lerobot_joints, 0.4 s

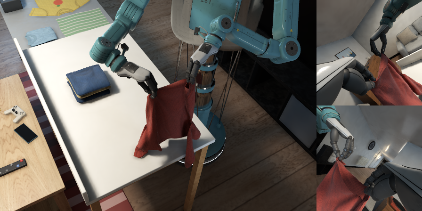R joints 58 17 -18 50 86 -80 -62, 595 -137 368, 6 48 -88, 34 81 47, 0, tips 12 44 122, 22 52 124, 3 55 124. L joints 50 15 -63 114 3 -83 56, 489 -18 367, 40 -12 -91, -87 25 -42, 0, tips 15 -44 122, 22 -54 125, 5 -55 125. Torso joints 529. Base. Camera 1308 56 1171, -63 -15 -76, -26 96 3
{"right_j1.pos": 58.3, "right_j2.pos": 16.9, "right_j3.pos": -18.1, "right_j4.pos": 49.9, "right_j5.pos": 86.3, "right_j6.pos": -79.8, "right_j7.pos": -61.8, "right_grip.pos": 0, "right_thumb_x.pos": 12.5, "right_thumb_y.pos": 44.5, "right_thumb_z.pos": 122.0, "right_index_x.pos": 22.0, "right_index_y.pos": 52.3, "right_index_z.pos": 124.3, "right_middle_x.pos": 3.5, "right_middle_y.pos": 55.5, "right_middle_z.pos": 124.3, "left_j1.pos": 50.2, "left_j2.pos": 15.4, "left_j3.pos": -63.0, "left_j4.pos": 113.9, "left_j5.pos": 2.7, "left_j6.pos": -82.6, "left_j7.pos": 56.1, "left_grip.pos": 0, "left_thumb_x.pos": 15.1, "left_thumb_y.pos": -43.8, "left_thumb_z.pos": 122.3, "left_index_x.pos": 22.3, "left_index_y.pos": -54.4, "left_index_z.pos": 125.3, "left_middle_x.pos": 5.0, "left_middle_y.pos": -54.6, "left_middle_z.pos": 125.0, "t1.pos": 528.7, "forward.pos": 0.0, "left.pos": 0.0, "turn_left.pos": 0.0}

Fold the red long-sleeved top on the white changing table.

{"right_j1.pos": 58.9, "right_j2.pos": 17.3, "right_j3.pos": -18.2, "right_j4.pos": 51.1, "right_j5.pos": 86.4, "right_j6.pos": -80.2, "right_j7.pos": -60.3, "right_grip.pos": 0, "right_thumb_x.pos": 20.4, "right_thumb_y.pos": 75.5, "right_thumb_z.pos": 104.4, "right_index_x.pos": 19.6, "right_index_y.pos": 30.5, "right_index_z.pos": 112.3, "right_middle_x.pos": 4.8, "right_middle_y.pos": 43.1, "right_middle_z.pos": 118.1, "left_j1.pos": 51.3, "left_j2.pos": 15.0, "left_j3.pos": -62.3, "left_j4.pos": 114.5, "left_j5.pos": 3.7, "left_j6.pos": -84.0, "left_j7.pos": 55.5, "left_grip.pos": 0, "left_thumb_x.pos": 20.0, "left_thumb_y.pos": -75.5, "left_thumb_z.pos": 104.1, "left_index_x.pos": 18.8, "left_index_y.pos": -29.5, "left_index_z.pos": 112.1, "left_middle_x.pos": 5.1, "left_middle_y.pos": -42.2, "left_middle_z.pos": 118.5, "t1.pos": 519.9, "forward.pos": 0.2, "left.pos": 0.2, "turn_left.pos": 0.0}
